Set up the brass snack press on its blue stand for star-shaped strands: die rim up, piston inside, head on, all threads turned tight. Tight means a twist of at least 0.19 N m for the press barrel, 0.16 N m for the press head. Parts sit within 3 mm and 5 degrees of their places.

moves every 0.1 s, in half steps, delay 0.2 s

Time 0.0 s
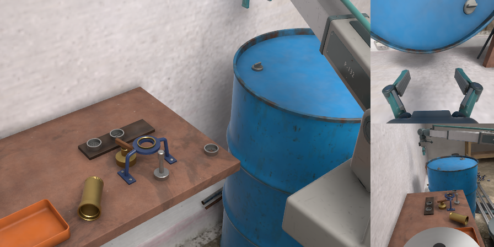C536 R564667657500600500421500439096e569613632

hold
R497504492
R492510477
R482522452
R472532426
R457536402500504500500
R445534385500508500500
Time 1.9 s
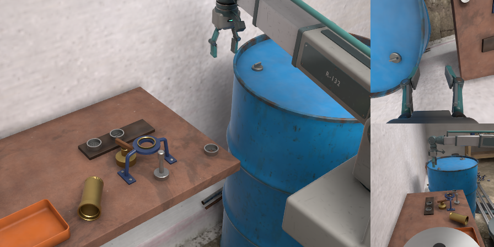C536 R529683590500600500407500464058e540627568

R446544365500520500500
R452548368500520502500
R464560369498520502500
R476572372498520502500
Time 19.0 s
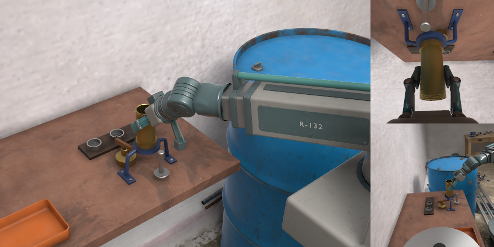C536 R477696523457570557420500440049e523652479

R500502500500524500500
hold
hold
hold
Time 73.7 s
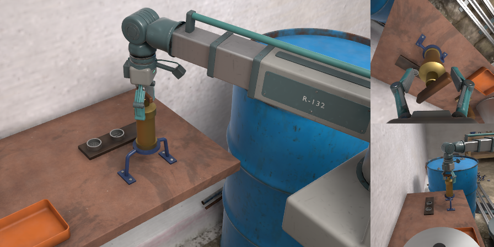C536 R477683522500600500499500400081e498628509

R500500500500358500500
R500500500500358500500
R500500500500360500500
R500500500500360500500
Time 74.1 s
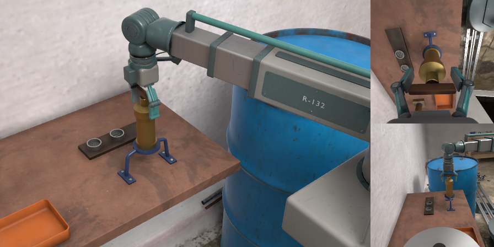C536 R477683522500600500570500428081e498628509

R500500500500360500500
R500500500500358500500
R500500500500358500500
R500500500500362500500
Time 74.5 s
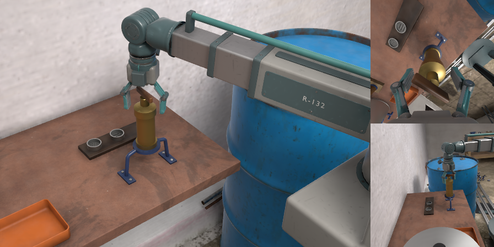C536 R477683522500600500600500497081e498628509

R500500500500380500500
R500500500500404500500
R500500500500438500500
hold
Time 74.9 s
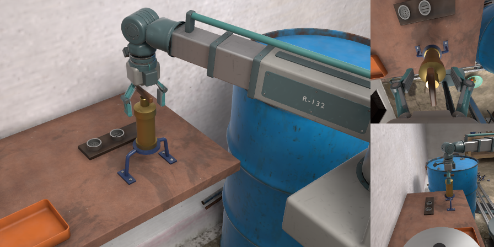C536 R477683522500600500579500561081e498628509

hold
R500500500500496500466
hold
hold
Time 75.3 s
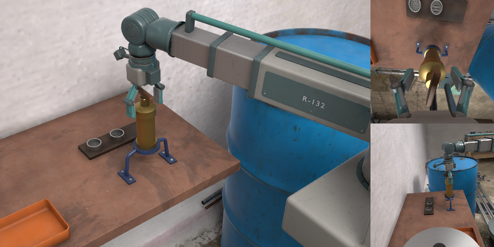C536 R477683522500600500569500572081e498628509

hold
hold
hold
hold
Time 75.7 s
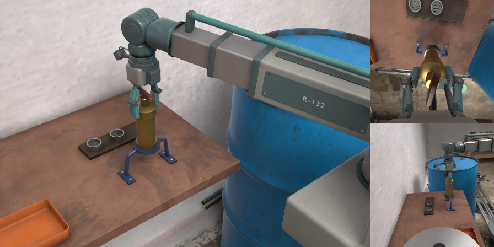C536 R477683522500600500569500572057e498628509

hold
hold
hold
R500500500500524500500
R500500500500552500500
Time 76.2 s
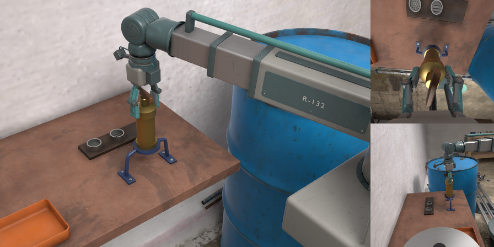C536 R477683522500600500569500572057e498628509

R500500500500588500500
R500500500500612500500
R500500500500630500500
R500500500500636500500
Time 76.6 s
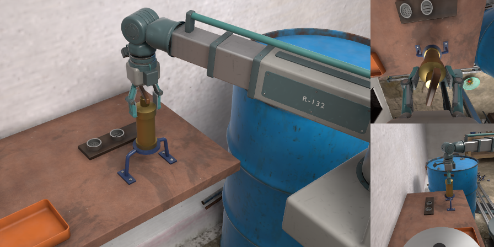C536 R477683522500600500595500532057e498628509

R500500500500640500500
R500500500500642500500
R500500500500642500500
R500500500500642500500
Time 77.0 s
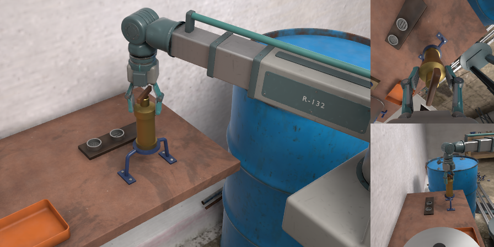C536 R477683522500600500590500457057e498628509

R500500500500642500500
R500500500500642500500
R500500500500642500500
R500500500500640500500
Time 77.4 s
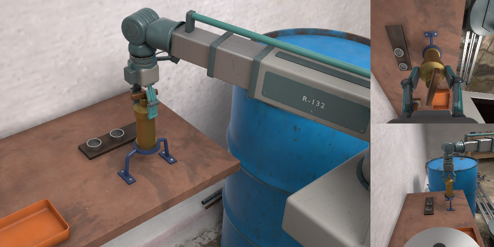C536 R477683522500600500543500410057e498628509

R500500500500640500500
R500500500500642500500
R500500500500642500500
R500500500500642500500
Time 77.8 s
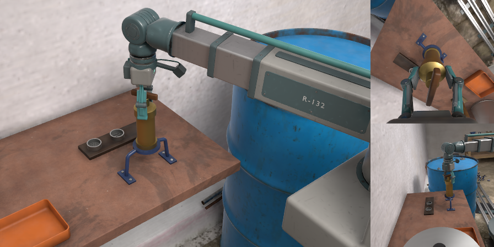C536 R477684522500600500458500409057e498628509

R500500500500642500500
R500500500500642500500
R500500500500642500500
R500500500500642500500
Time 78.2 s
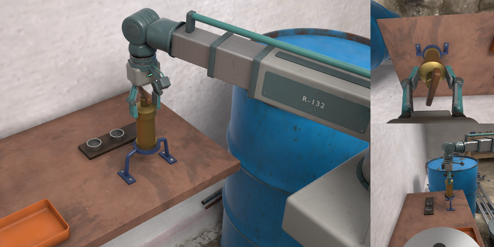C536 R477684522500600500410500456057e498628509

R500500500500642500500
R500500500500642500500
R500500500500640500500
R500500500500640500500
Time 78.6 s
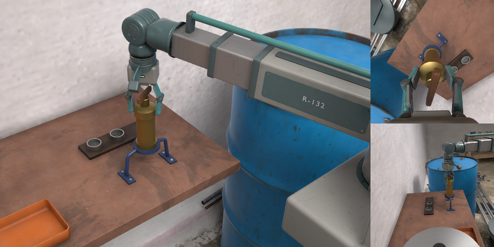C536 R477684522500600500405500532057e498628509

R500500500500630500500
R500500500500620500500
R500500500500604500500
R500500500500590500500
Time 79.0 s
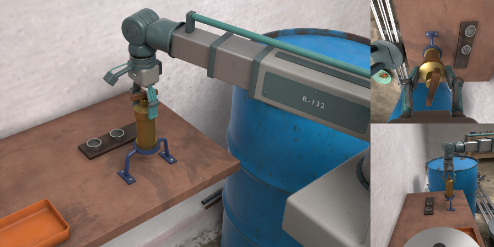C536 R477684522500600500451500587057e498628509

R500500500500576500500
R500500500500566500500
R500500500500552500500
R500500500500542500500
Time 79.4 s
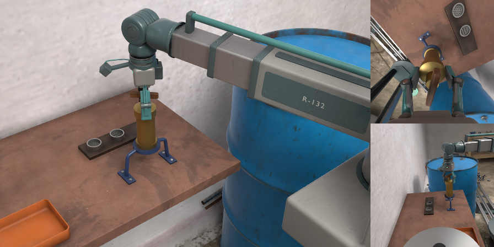C536 R477684522500600500493500600057e498628509

hold
R502500500500522500500
hold
hold
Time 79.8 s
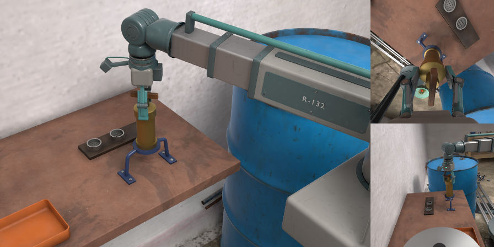C536 R477684522500600500508500600058e498628509

hold
R500500500500508500526
hold
hold
hold
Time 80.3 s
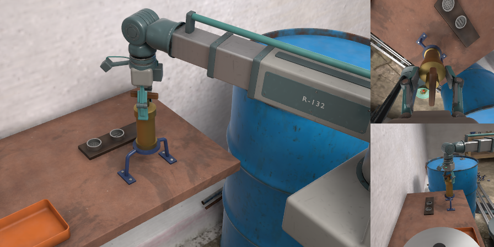C536 R477684522500600500509500600058e498628509

hold
hold
R500498500
R500486500
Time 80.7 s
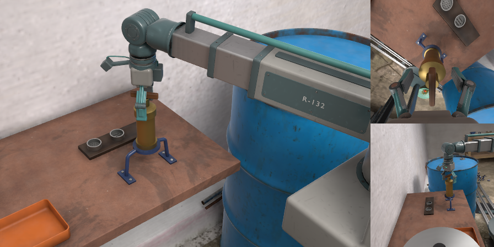C536 R477684522500600500512500599084e498628509

R500470500
R500442500
R500416500
R500398500
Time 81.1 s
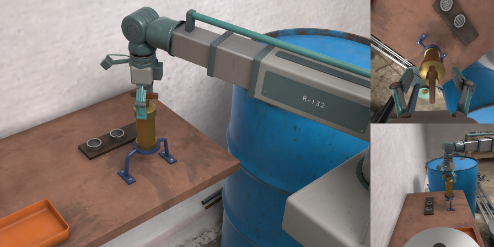C536 R477680522500600500512500599084e498625509

R500392500
R500404500
R500424500
R500448500
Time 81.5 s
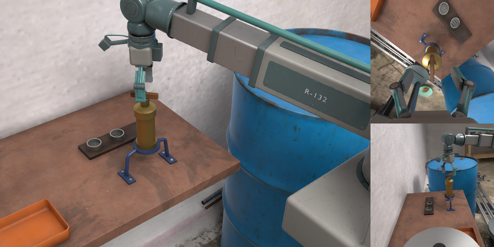C536 R477665522500600500512500599084e498611509

R500468500
R500484500
hold
hold
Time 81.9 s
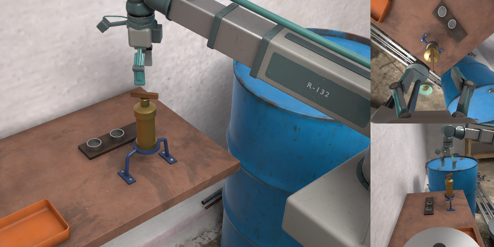C536 R477657522500600500512500599084e498605509

hold
hold
hold
hold
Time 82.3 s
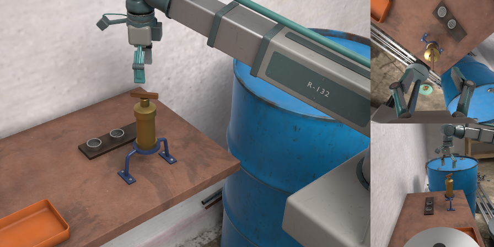C536 R477656522500600500512500599084e498605509

hold
hold
hold
hold
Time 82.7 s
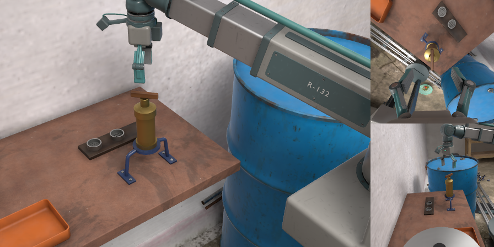C536 R477656522500600500512500599084e498605509

hold
hold
hold
hold
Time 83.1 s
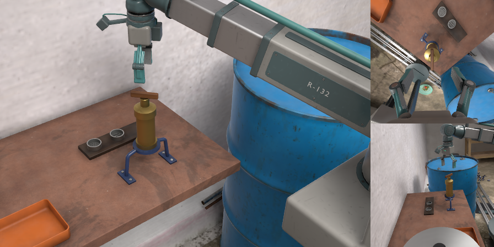C536 R477656522500600500512500599084e498605509

done
